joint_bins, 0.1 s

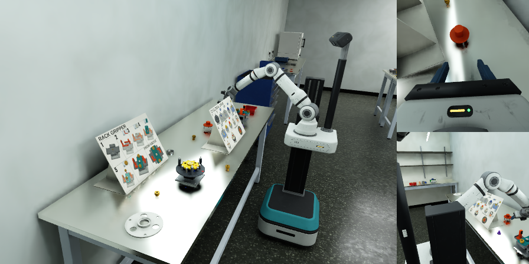R joints 101 44 86 -125 -57 -116, 92 -656 94, 65 -23 -72, -32 -95 2, 69. Torso joints 484. Base. Camera 2136 -6 763, -86 -35 -36, -39 92 4

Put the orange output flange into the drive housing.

125 129 126 128 128 129 154 128 128 128 128
